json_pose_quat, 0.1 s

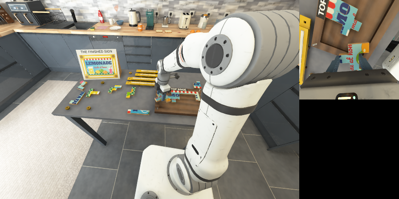R 460 156 86, 0 1 -100, -86 -52 0, 58. Base. Head 9 50. Camera -1 162 594, 63 10 -77, 15 -99 0
{"arm": {"position": [0.460, 0.156, 0.086], "rotation": [0.003, -0.871, 0.492, 0.002], "gripper": 0.058}, "base": [0.000, 0.000, 0.000], "head": [0.154, 0.880]}

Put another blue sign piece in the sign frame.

{"arm": {"position": [0.474, 0.096, 0.087], "rotation": [0.000, -0.814, 0.580, -0.001], "gripper": 0.048}}
